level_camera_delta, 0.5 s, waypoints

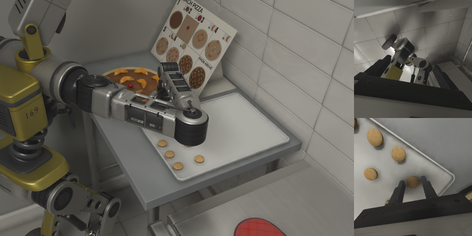R -6 843 1025, -4 99 -13, -96 0 29, 43. L -450 1040 1236, 17 97 -17, 98 -16 8, 110. Base. Camera 1722, 3 62 79, 100 -4 0

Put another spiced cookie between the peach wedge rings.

R499500500500500500496 B500500500
